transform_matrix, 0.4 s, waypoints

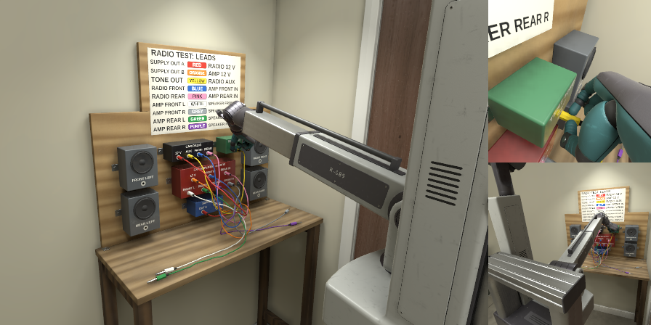R 859 -4 1148, 43 11 -90, 26 -97 0, 0, tips 14 38 104, 19 58 103, 7 33 70, -8 28 63, -18 31 56. Base. Camera -274 644 1419, 83 -50 -24, -51 -86 2
matrix: 0.867 0.260 0.425 0.859 0.235 -0.966 0.113 -0.004 0.440 0.002 -0.898 1.148; gripper: 0.000; thumb: 0.014 0.038 0.104; index: 0.019 0.058 0.103; middle: 0.007 0.033 0.070; ring: -0.008 0.028 0.063; little: -0.018 0.031 0.056
base: 0.000 0.000 0.000

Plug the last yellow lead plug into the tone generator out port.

matrix: 0.867 0.261 0.424 0.859 0.235 -0.965 0.114 -0.004 0.439 0.001 -0.899 1.148; gripper: 0.005; thumb: 0.015 0.029 0.104; index: 0.018 0.066 0.105; middle: 0.007 0.033 0.076; ring: -0.008 0.028 0.068; little: -0.017 0.031 0.061
